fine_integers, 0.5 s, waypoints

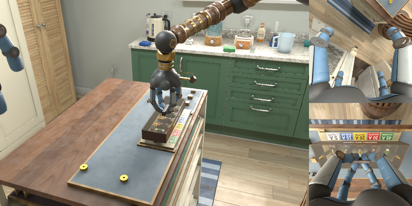R 544 -176 111, 0 0 -100, 58 82 0, 18, tips 0 -19 177, 18 -1 177, -1 19 177, -19 1 177. L 522 553 510, 0 0 -100, 0 -100 0, 195, tips 0 110 179, 110 0 179, 0 -110 179, -110 0 179. Base. Camera 92 719 664, 44 -77 -46, -87 -48 -2
54437,-17604,11098,-9467,-29919,9,1806,0,-1866,17722,1755,-101,17737,-112,1900,17745,-1905,101,17722,52218,55260,51049,-31403,5,32,19540,0,10975,17883,10984,0,17878,0,-10984,17878,-10984,0,17878,0,0,0

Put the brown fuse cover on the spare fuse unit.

54412,-17639,10397,-9464,-29923,-20,302,-200,-564,16924,138,1095,16736,1064,4,16548,-115,-1102,16624,52131,55182,51113,-31378,5,25,19540,0,10979,17881,10986,0,17877,-1,-10986,17877,-10987,0,17877,0,9,-3
